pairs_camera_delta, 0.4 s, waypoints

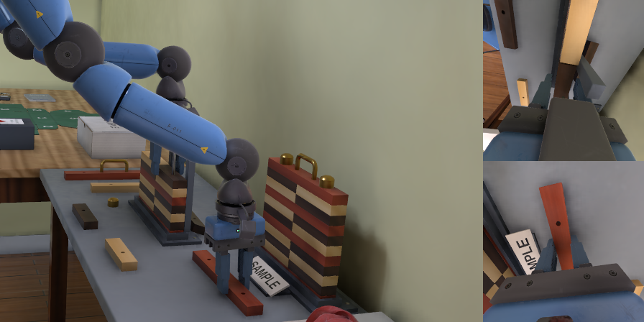R -14 215 1274, -3 97 25, -91 8 -40, 30. L -159 15 1554, -8 97 23, 92 -2 39, 44. Base. Camera 520, 9 -97 -23

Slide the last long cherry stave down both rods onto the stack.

R: position x=+2 y=-22 z=-4 rotation rx=+0.0 ry=+0.0 rz=-0.1 grip=-30 | L: position x=+3 y=-36 z=-8 | base forward=+0 left=+0 turn_left=+0.0
